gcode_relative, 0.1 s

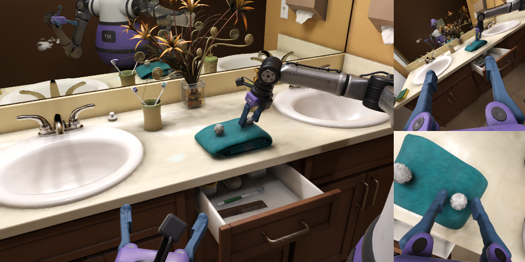R 491 -626 880, 33 -19 -92, -49 -87 0, 50. L 437 97 1039, 33 -94 -8, -94 -32 -13, 100. Camera 228 447 1391, 35 -82 -45, -92 -38 -3

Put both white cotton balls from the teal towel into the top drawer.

T1 G91 G1 X0.0 Y0.0 Z0.0 A0.0 B0.0 C0.0 S16.9
